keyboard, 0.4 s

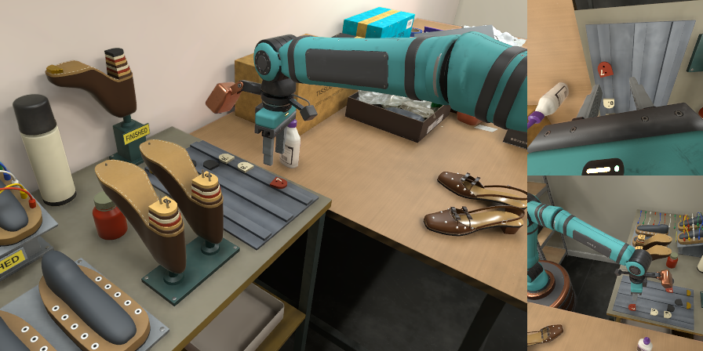R 41 507 816, 0 100 -1, -47 -1 -88, 49. Base. Camera 622, 2 57 82, 100 -3 0

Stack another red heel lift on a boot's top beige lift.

> d8 f37 w10
